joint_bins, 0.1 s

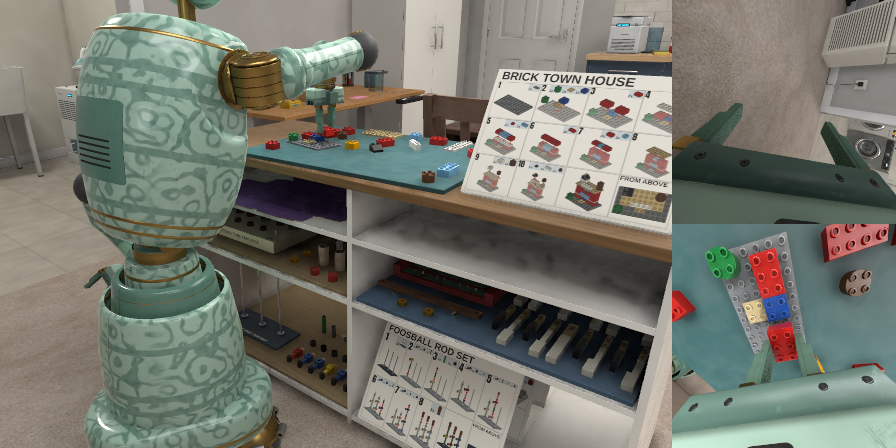R joints 117 12 -102 76 133 -101 16, 596 -41 848, -1 -1 -100, 97 -23 0, 30. L joints -14 0 3 62 114 81 17, 18 392 361, -43 63 -64, -4 70 72, 110. Torso joints 162. Base. Camera -659 -1045 1148, 74 57 -36, 61 -79 -1

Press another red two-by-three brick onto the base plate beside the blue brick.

128 128 128 128 128 128 128 0 128 128 128 128 128 128 128 255 128 128 128 128
